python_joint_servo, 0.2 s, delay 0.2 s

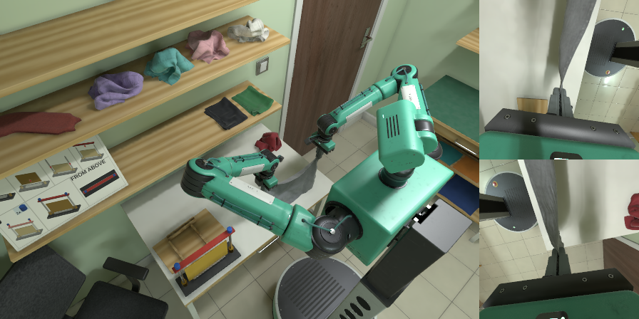R joints 98 51 -120 127 81 -68 -11, 436 -223 248, -2 0 -100, 100 -5 -2, 2. L joints 104 29 -126 120 85 -60 -5, 457 114 246, 2 1 -100, -100 6 -1, 2. Torso joints 770. Base. Camera -85 673 1405, 50 -39 -77, -63 -78 -1
right.servo_j([1.715, 0.891, -2.089, 2.211, 1.408, -1.195, -0.192])
right.gripper.move(0.002)
left.servo_j([1.820, 0.505, -2.193, 2.097, 1.492, -1.039, -0.082])
left.gripper.move(0.002)
torso.move(0.770)
base.move(0.000, 0.000, 0.000)

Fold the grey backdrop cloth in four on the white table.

right.servo_j([1.668, 0.836, -2.102, 2.060, 1.416, -1.138, -0.280])
right.gripper.move(0.000)
left.servo_j([1.750, 0.476, -2.192, 1.944, 1.500, -1.017, -0.190])
left.gripper.move(0.000)
